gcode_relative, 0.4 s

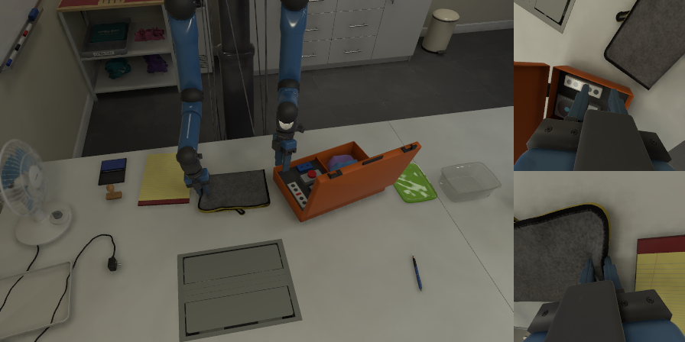R 475 -227 16, 2 18 -98, -7 -98 -18, 20. L 522 90 176, 26 -9 -96, -91 -36 -21, 38. Base. Camera 1443 -163 1182, -67 11 -74, 17 99 0

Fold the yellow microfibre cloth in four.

T1 G91 G1 X-0.7 Y0.0 Z-0.6 A-0.2 B0.0 C0.1 S7.2
T2 G91 G1 X0.0 Y0.0 Z0.0 A0.0 B0.0 C0.0 S38.8
